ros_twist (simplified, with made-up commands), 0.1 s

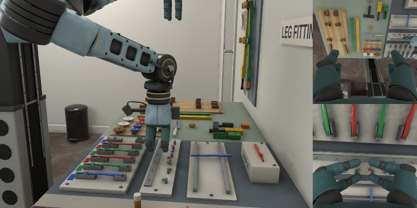R 424 -242 20, -1 0 -100, -5 100 0, 13, tips 19 -15 109, 19 14 110, -19 15 109, -19 -15 109. L 435 125 382, 0 0 -100, 0 -100 0, 112, tips 19 66 131, 19 -66 131, -19 -66 131, -19 66 131. Base. Camera 515 -957 316, -13 97 -23, 99 13 -1

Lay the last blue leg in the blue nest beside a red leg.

right_twist: {linear: {x: 0.221, y: 0.049, z: -0.004}, angular: {x: 0.01, y: 0.00, z: 0.09}}
right_gripper: {position: 0.013}
right_thumb: {thumb_x: 0.000, thumb_y: 0.000, thumb_z: 0.000}
right_index: {index_x: 0.000, index_y: 0.000, index_z: 0.000}
right_middle: {middle_x: 0.000, middle_y: 0.000, middle_z: 0.000}
right_ring: {ring_x: 0.000, ring_y: 0.000, ring_z: 0.000}
left_twist: {linear: {x: 0.000, y: 0.000, z: 0.000}, angular: {x: 0.00, y: 0.00, z: 0.00}}
left_gripper: {position: 0.112}
left_thumb: {thumb_x: 0.000, thumb_y: 0.000, thumb_z: 0.000}
left_index: {index_x: 0.000, index_y: 0.000, index_z: 0.000}
left_middle: {middle_x: 0.000, middle_y: 0.000, middle_z: 0.000}
left_ring: {ring_x: 0.000, ring_y: 0.000, ring_z: 0.000}
cmd_vel: {linear: {x: 0.000, y: 0.000}, angular: {z: 0.00}}
